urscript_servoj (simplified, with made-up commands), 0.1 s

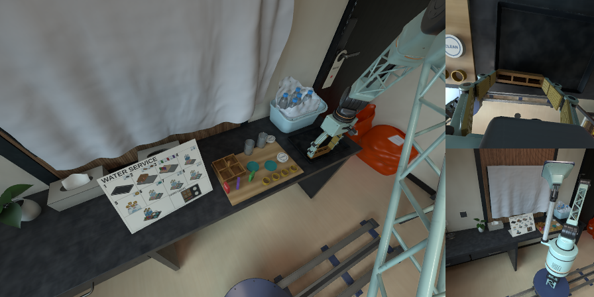R joints -3 54 93 0 33 -47, 875 40 58, 0 0 -100, 77 -64 0, 135. Torso joints 124. Base. Camera 49 245 820, 58 30 -76, 46 -89 0
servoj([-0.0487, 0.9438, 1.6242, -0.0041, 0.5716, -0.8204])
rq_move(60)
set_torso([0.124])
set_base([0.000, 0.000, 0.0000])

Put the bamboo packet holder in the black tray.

servoj([-0.0481, 0.9615, 1.6202, -0.0045, 0.5569, -0.8116])
rq_move(62)
set_base([0.000, 0.000, 0.0002])
